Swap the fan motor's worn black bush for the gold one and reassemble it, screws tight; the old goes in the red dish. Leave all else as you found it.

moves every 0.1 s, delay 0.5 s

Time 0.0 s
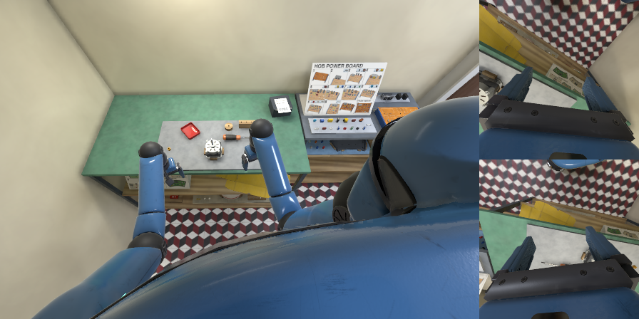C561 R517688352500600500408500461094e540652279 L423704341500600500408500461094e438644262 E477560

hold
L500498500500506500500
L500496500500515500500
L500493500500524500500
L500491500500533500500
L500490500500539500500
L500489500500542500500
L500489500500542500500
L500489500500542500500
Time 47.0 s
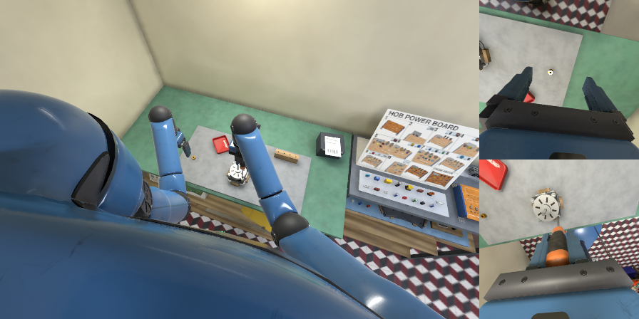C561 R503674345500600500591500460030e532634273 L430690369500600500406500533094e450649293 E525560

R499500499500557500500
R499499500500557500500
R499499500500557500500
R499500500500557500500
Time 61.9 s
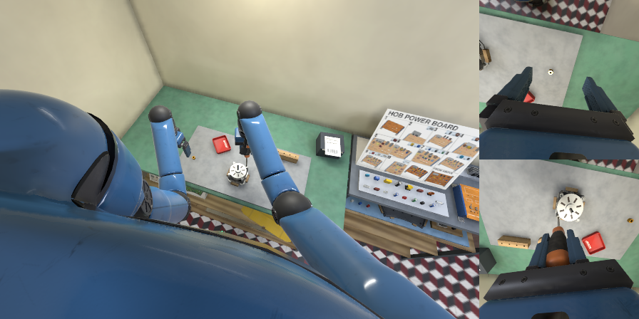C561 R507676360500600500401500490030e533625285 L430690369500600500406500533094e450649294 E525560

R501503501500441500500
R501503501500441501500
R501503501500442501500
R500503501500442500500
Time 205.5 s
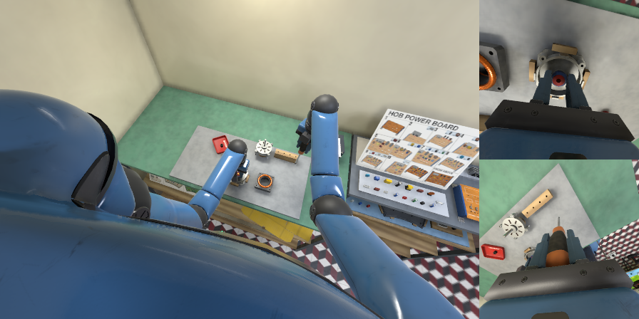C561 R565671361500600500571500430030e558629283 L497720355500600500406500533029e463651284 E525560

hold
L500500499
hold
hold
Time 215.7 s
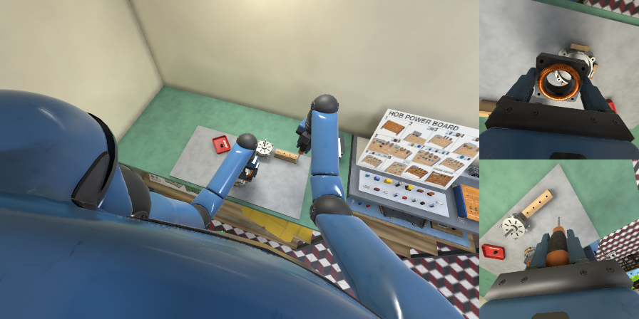C561 R565671361500600500571500430030e558629283 L504707353500600500406500533079e465651283 E525560

hold
hold
L500499499
L500502499
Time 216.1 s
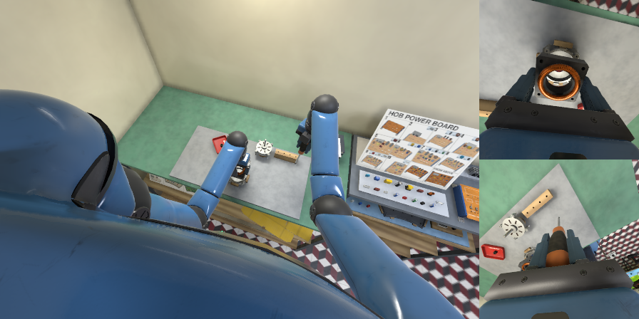C561 R565671361500600500571500430030e558629283 L497707355500600500406500533079e463651283 E525560

L500503499
L500503500
L500503500
L500503499
L500502499500501500500
L500502499
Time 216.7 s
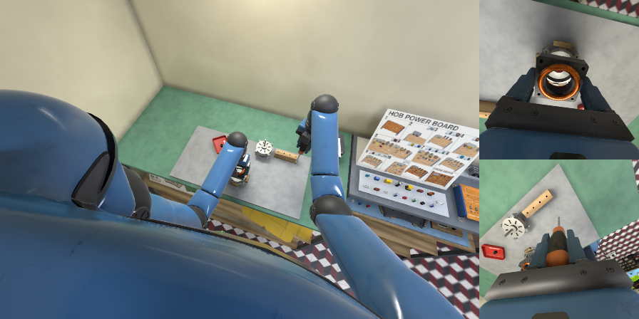C561 R565671361500600500571500430030e558629283 L497708355500600500406500533079e463651282 E525560

L500502500
L500503500
L500503499
L500503499
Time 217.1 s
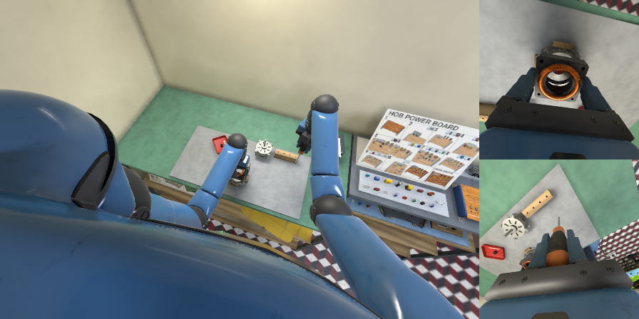C561 R565671361500600500571500430030e558629283 L497711355500600500406500533079e463651282 E525560

L500503499
L500502500
L500501500
L500501499
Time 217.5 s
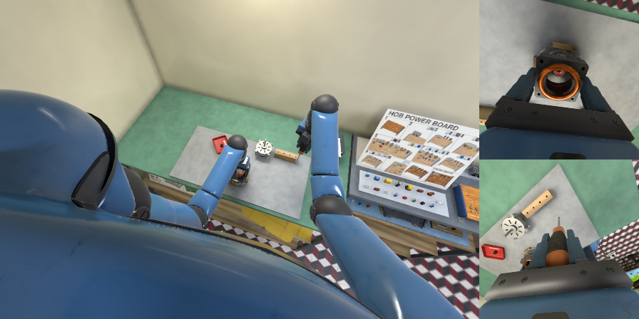C561 R565671361500600500571500430030e558629283 L497713355500600500406500534079e463651283 E525560

L500502499
L500502499
L500497499
hold
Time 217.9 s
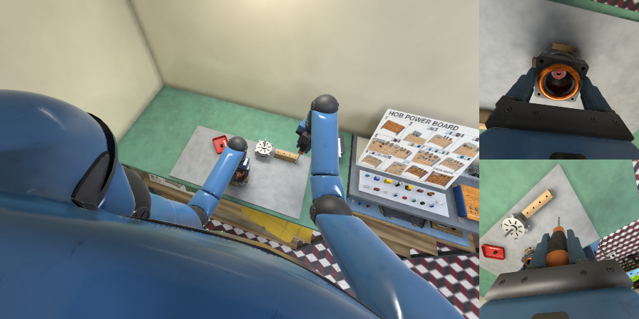C561 R565671361500600500571500430030e558629283 L497716355500600500406500534079e463651283 E525560

hold
hold
hold
hold
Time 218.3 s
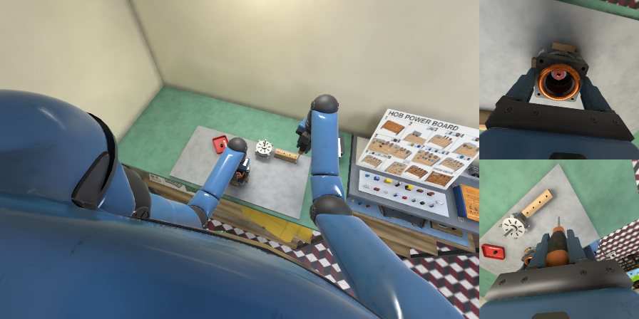C561 R565671361500600500571500430030e558629284 L497717355500600501406500534079e463651283 E525560

L500497500
L500498501
L499499501
hold
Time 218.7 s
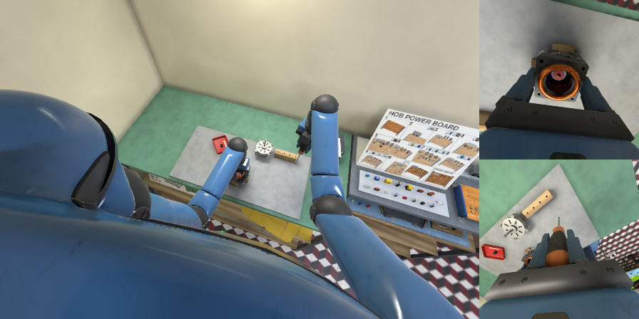C561 R565671361500600500571500430030e558629283 L497717354500600500406500534079e463651282 E525560

L498499499
L498499498
hold
L499498497
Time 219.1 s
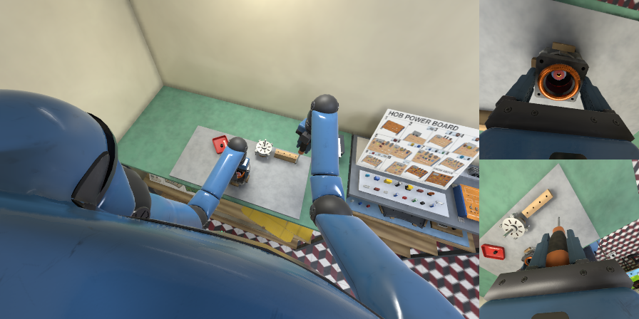C561 R565671361500600500571500430030e558629283 L497717355500600500406500534079e463651283 E525560

hold
L500498497
L501498499
L502498499
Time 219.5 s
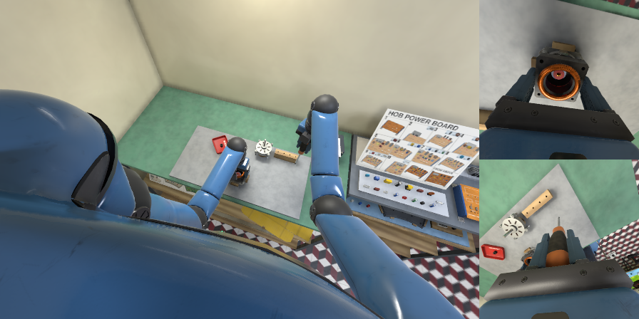C561 R565671361500600500571500430030e558629283 L497717355501600501406500534079e462651283 E525560

hold
L501497501
hold
L500497501
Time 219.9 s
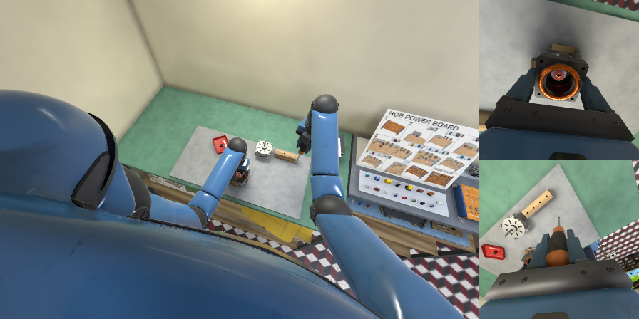C561 R565671361500600500571500430030e558629283 L497717354500600500406500534079e463651282 E525560

L500497502
L499497502
L499498501
L499499500
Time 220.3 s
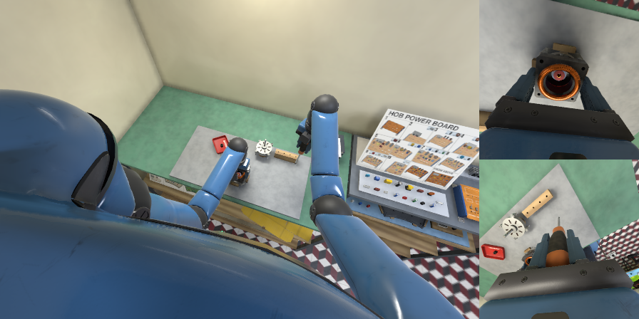C561 R565671361500600500571500430030e558629283 L498717355500600500406500534079e463651283 E525560

L500501499
L500502499
hold
L499500499
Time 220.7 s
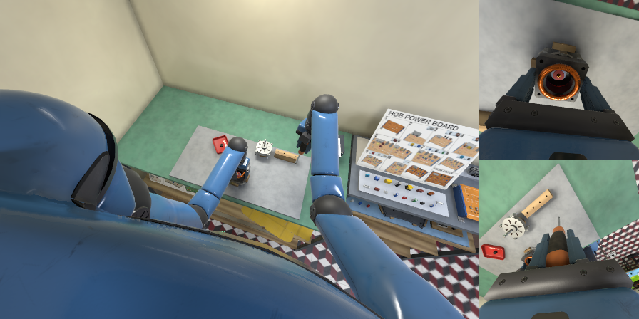C561 R565671361500600500571500430030e558629283 L497717355500600500406500534079e463651283 E525560

hold
hold
L500498500
hold
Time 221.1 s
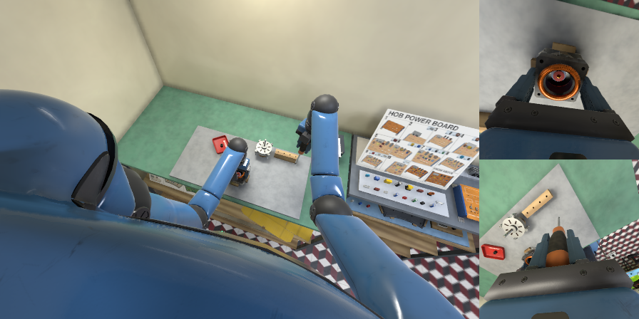C561 R565671361500600500571500430030e558629283 L497718355500600500406500534079e463651283 E525560

hold
hold
L500497499
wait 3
L500499500500500500514
hold
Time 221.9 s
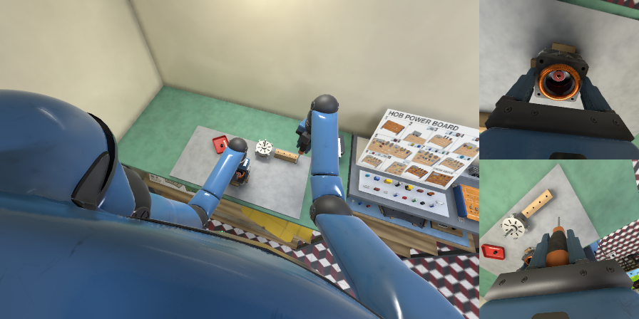C561 R565671361500600500571500430030e558629283 L497718355500600500406500534079e463651283 E525560

hold
hold
hold
hold
L500499499
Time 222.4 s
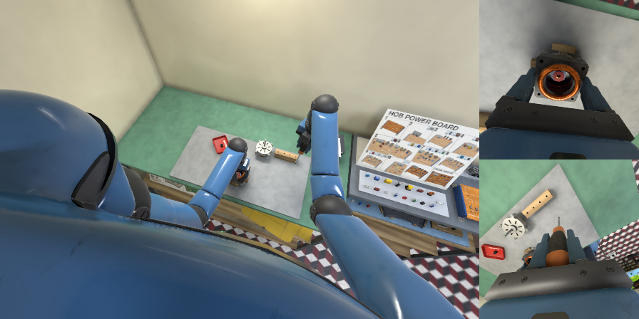C561 R565671361500600500571500430030e558629283 L497718355500600500406500534079e463651283 E525560

L500491499
L500481500
L501472501
L502467502
L506466506
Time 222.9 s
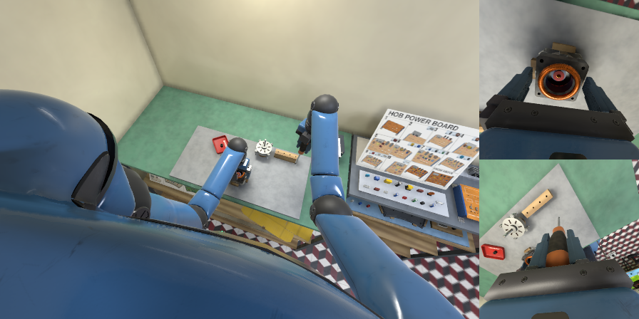C561 R565671361500600500571500430030e558629283 L497718355500600500406500534093e463651283 E525560

L510467510500500500460
L516471516500500500460
L522477522500499500460
L528484528
